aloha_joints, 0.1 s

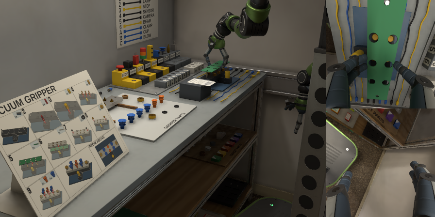R joints 14 -34 74 14 -48 16, 147 -236 720, 44 -24 -87, 64 -60 49, 126, tips 0 -75 146, 12 74 147, -12 74 147. L joints -40 19 71 -33 -69 -119, 526 -86 959, -3 -1 -100, 97 25 -3, 56, tips 0 37 145, 12 -37 146, -12 -36 147. Torso joints 823. Base. Camera -627 1491 1440, 65 -67 -35, -72 -70 1
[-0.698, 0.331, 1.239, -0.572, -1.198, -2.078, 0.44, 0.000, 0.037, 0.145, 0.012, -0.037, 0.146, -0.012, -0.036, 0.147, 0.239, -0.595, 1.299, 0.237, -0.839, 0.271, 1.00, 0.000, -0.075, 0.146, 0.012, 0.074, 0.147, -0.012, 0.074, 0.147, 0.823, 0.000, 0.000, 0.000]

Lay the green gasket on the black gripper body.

[-0.700, 0.331, 1.235, -0.574, -1.194, -2.073, 0.33, 0.000, 0.030, 0.144, 0.012, -0.032, 0.146, -0.012, -0.031, 0.146, 0.239, -0.595, 1.299, 0.237, -0.839, 0.270, 1.00, 0.000, -0.075, 0.146, 0.012, 0.074, 0.147, -0.012, 0.074, 0.147, 0.823, 0.000, 0.000, 0.000]
